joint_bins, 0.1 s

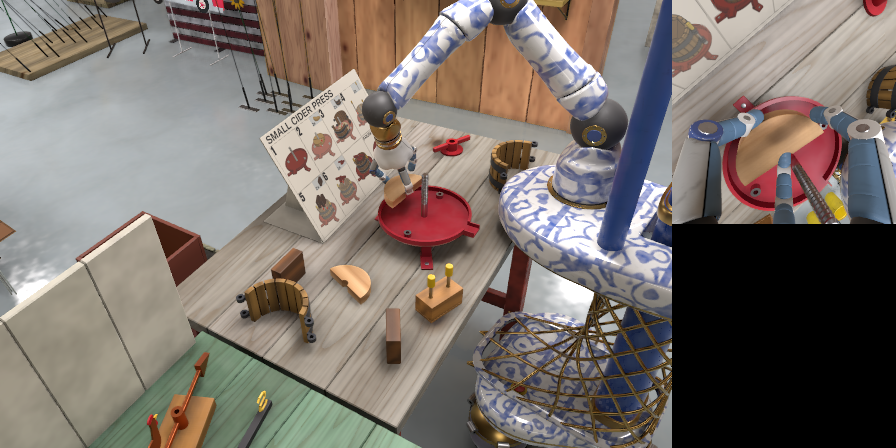R joints -13 37 40 102 -42 71 -138, 420 223 123, 6 -37 -93, -87 -47 13, 58, tips 0 -35 147, 36 21 147, -30 17 147. Torso joints 520. Base. Camera -268 1154 914, 55 -55 -62, -75 -66 -8

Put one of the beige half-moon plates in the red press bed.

127 131 130 127 127 129 121 78 128 128 128 128 128 128 128 128 128 128 128 128 128
